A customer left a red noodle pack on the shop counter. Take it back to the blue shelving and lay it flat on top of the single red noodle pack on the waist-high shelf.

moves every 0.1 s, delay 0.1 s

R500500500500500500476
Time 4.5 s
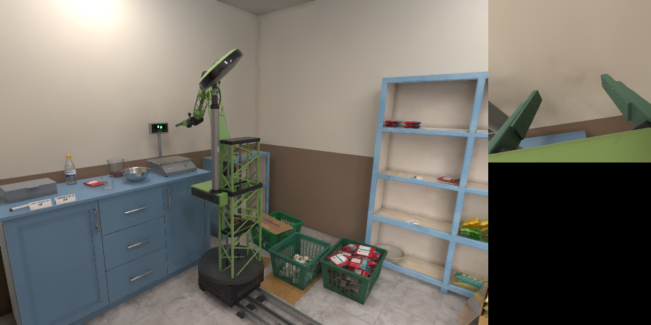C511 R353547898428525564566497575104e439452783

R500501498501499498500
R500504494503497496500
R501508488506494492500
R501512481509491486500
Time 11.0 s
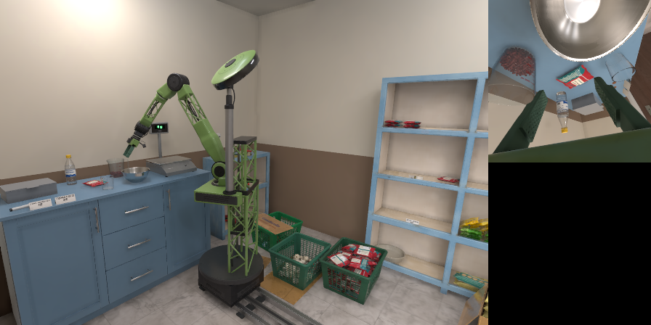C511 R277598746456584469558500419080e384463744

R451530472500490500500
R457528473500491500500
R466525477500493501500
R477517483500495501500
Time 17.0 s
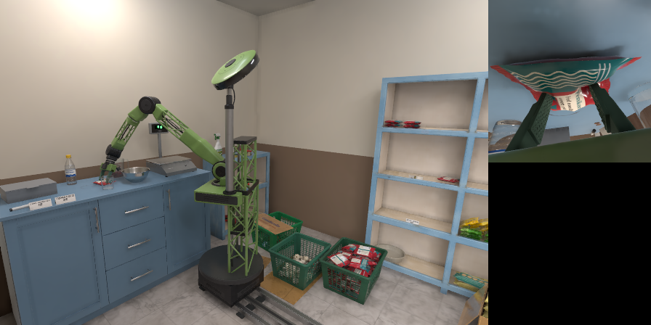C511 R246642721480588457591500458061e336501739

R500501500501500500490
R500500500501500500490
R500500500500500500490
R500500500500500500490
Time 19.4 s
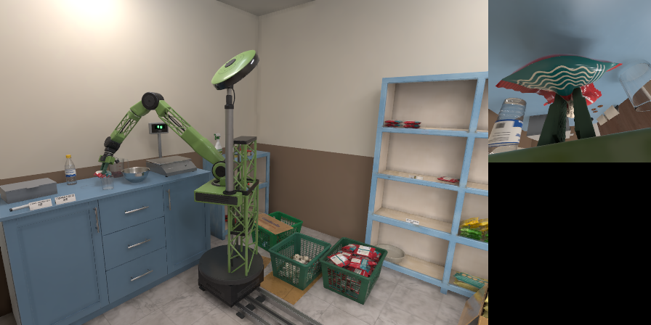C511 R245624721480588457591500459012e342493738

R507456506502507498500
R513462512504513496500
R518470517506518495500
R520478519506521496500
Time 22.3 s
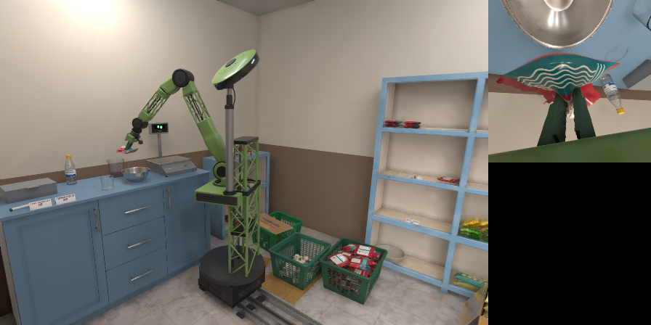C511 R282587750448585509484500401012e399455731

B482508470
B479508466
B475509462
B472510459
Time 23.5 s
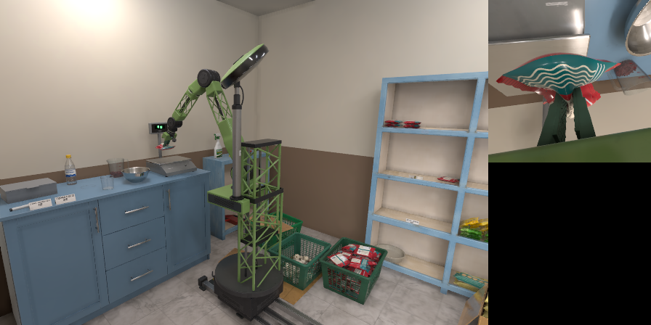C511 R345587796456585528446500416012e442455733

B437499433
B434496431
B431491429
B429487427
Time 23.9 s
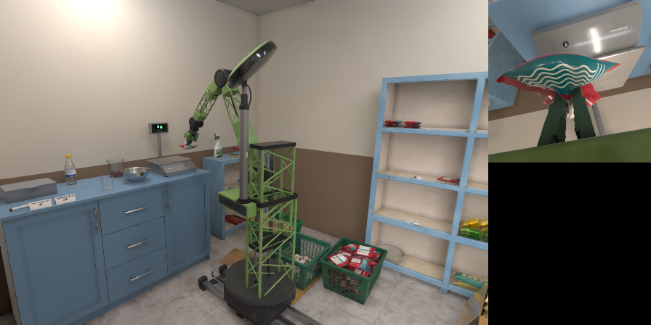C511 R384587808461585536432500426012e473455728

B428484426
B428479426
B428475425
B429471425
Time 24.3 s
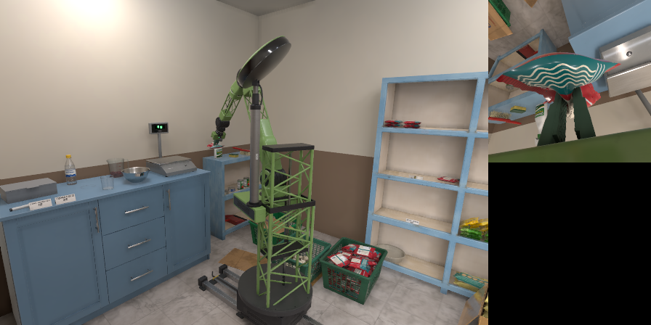C511 R450587817471585544416500445012e510455719

B431466425
B433463425
B435460425
B439457426
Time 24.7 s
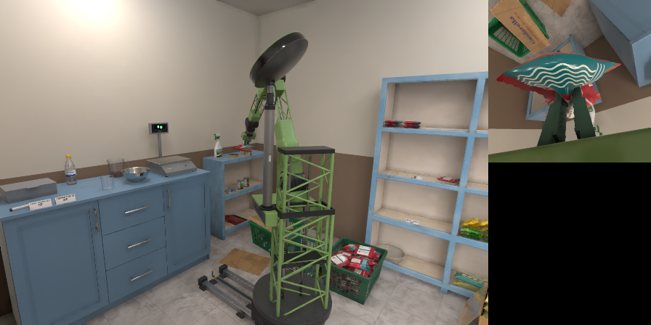C511 R515587814482585549406500465012e551455705

B443454427
B448453428
B452452429
B456452431
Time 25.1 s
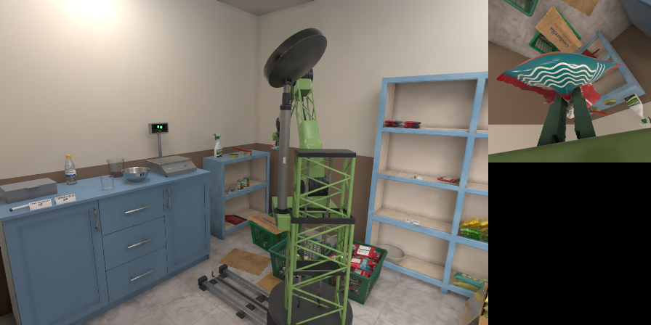C511 R573587806491585552401500483012e592455688

B461452433
B466453436
B470455438
B474456440
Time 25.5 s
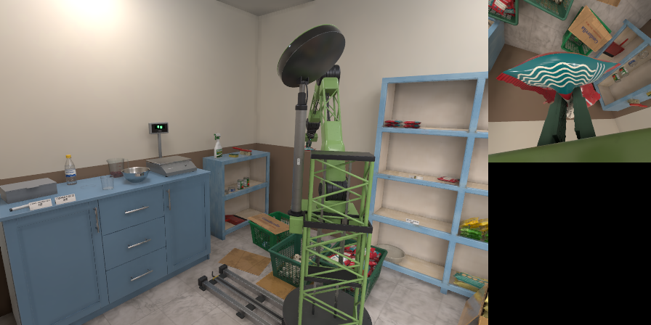C511 R640587788503585553400500506012e629455671

B478458443
B481461446
B484464449
B488467452
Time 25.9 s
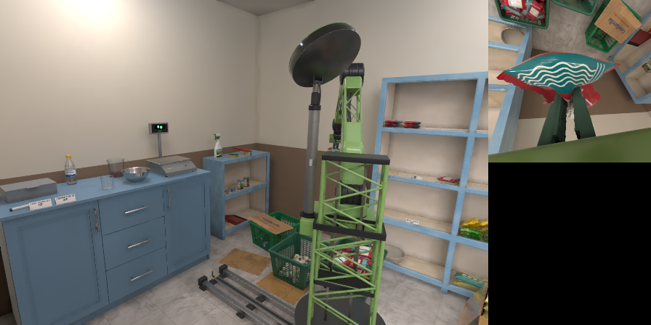C511 R683587771511585552402500520012e658455654

B490470456
B492473460
B494475464
B495479467
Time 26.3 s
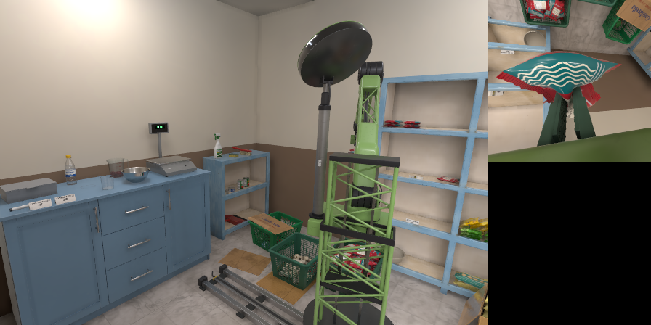C511 R723586752518585550406500534012e680455642

B496482471
B497485476
B498487480
B499490484
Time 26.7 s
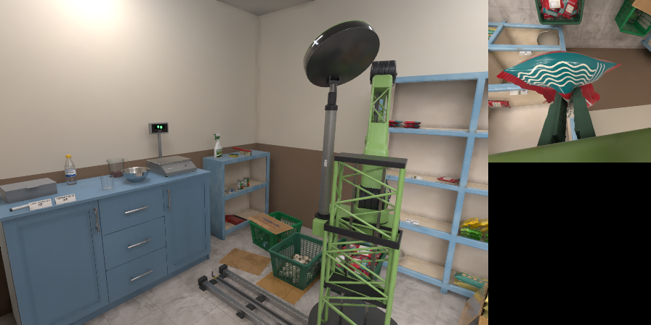C511 R744587740522585548409500542012e692455633

B499493488
B499496493
hold
hold
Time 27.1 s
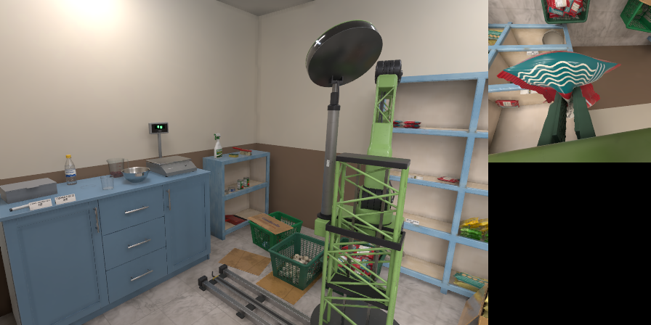C511 R751587736524585547411500545012e698455629

hold
hold
hold
hold
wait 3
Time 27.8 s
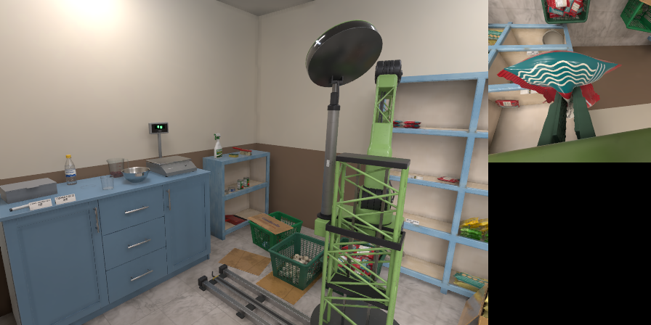C511 R751587736524585547411500545012e698455629

hold
hold
hold
hold
hold
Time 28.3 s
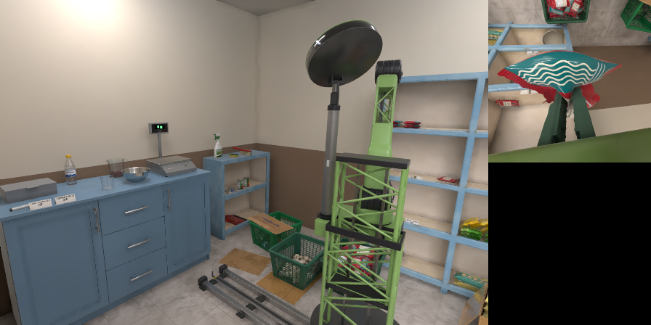C511 R751587736524585547411500545012e698455629

hold
hold
hold
hold
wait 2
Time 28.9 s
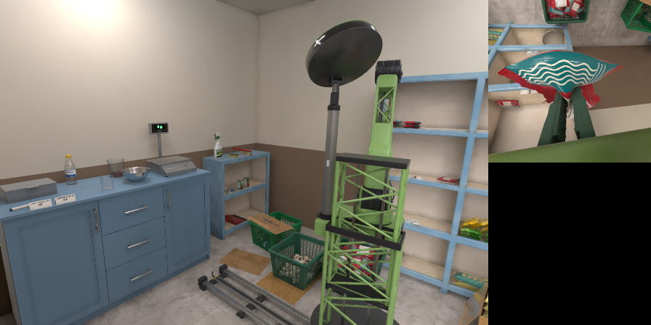C511 R751587736524585547411500545012e698455629

hold
hold
hold
hold
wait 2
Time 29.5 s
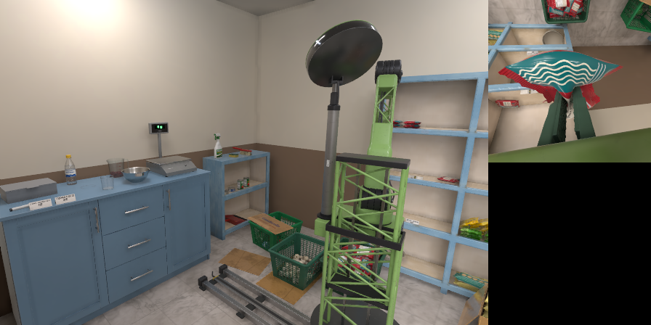C511 R751587736524585547411500545012e698455629

hold
hold
hold
hold
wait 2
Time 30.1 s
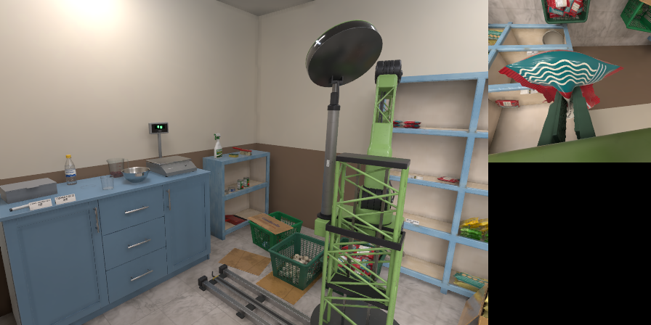C511 R751587736524585547411500545012e698455629

hold
hold
hold
hold
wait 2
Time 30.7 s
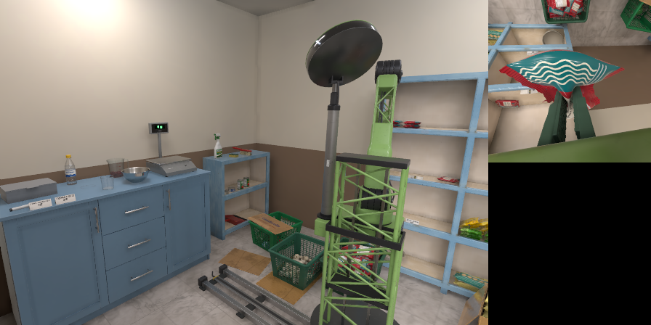C511 R751587736524585547411500545012e698455629

hold
hold
hold
hold
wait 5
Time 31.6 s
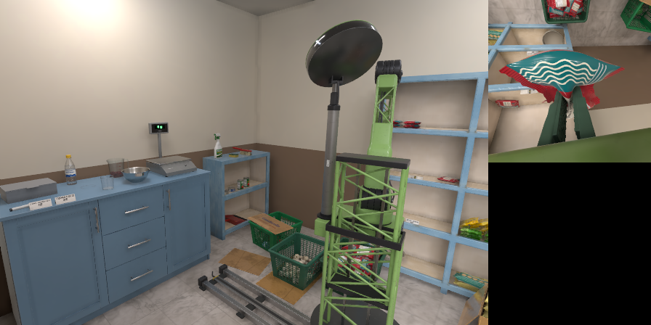C511 R751587736524585547411500545012e698455629

hold
hold
hold
hold
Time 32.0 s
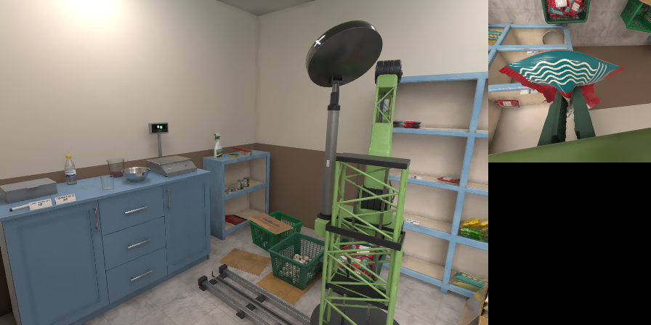C511 R751587736524585547411500545012e698455629

hold
hold
hold
hold
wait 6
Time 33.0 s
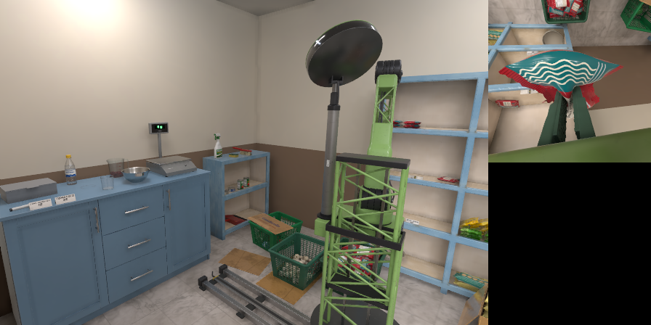C511 R751587736524585547411500545012e698455629

hold
hold
hold
R506501502
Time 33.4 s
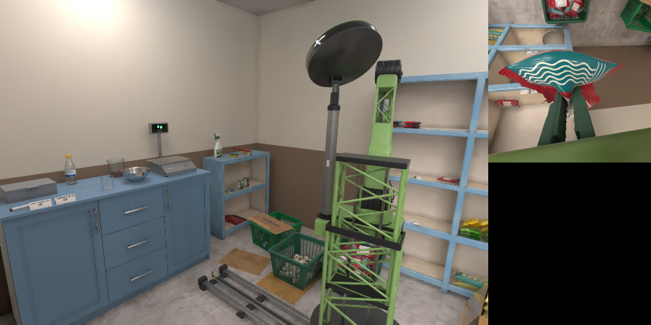C511 R751587736524585547411500545012e698455629

R514502506501501500500
R527504511501503499500
R539506514501505499500
R551508517502505499500
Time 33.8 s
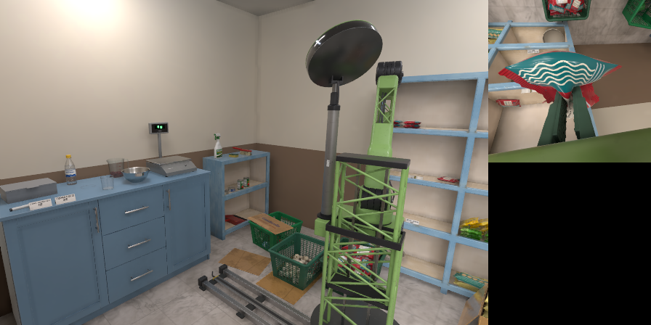C511 R757587738525584547412500547012e701457632

R559510517503506499500
R563511516503506498500
R563512513502506498500
R564513510502506498500
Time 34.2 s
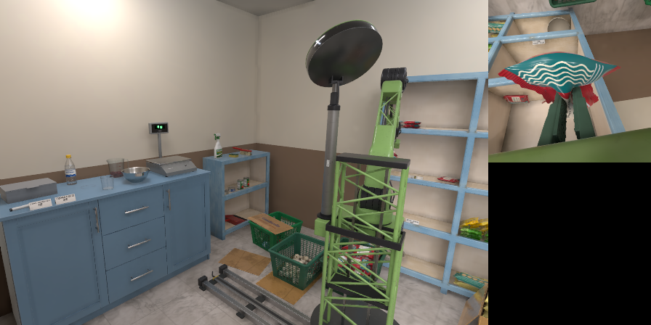C511 R781592745530583547416500554012e714465641

R564513508503507498500
R564514506503507498500
R564514503503506498500
R565515500503506498500
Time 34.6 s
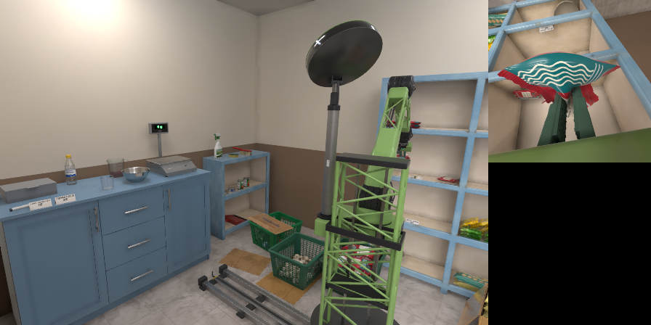C511 R808598749536581546421500561012e729474648

R565516498502506498500
R564517495502506497500
R563517493502506497500
R562516492502506498500
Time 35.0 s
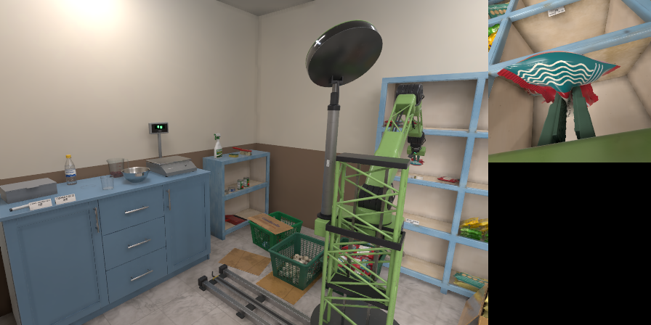C511 R835605748542579545427500568012e745485651

R562517492502506498500
R562517495502505498500
R560517499502505498500
R559516504502504498500
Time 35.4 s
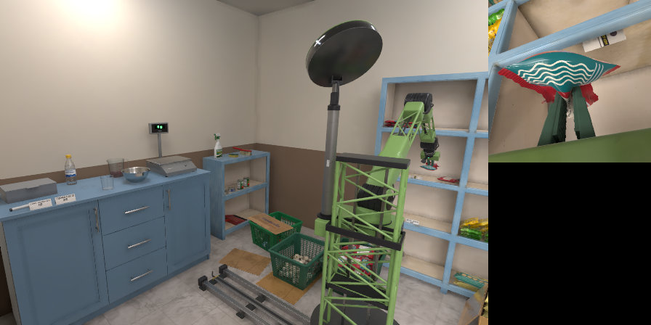C511 R861612745547577544432500574012e761498653

R557514509502503497500
R556513514502503497500
R552512520
R549512526501501498500
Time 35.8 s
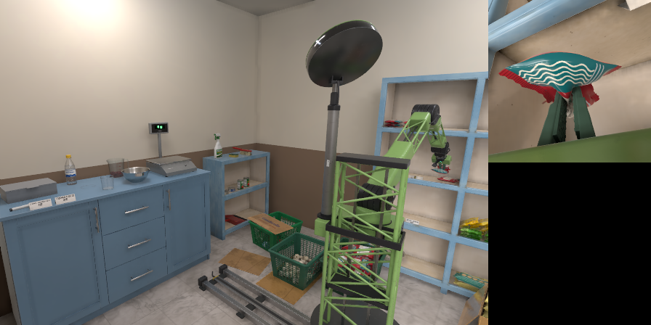C511 R886618748551574543436500577012e776514657

R545511530
R541510533502500498500
R538510532
R530515526
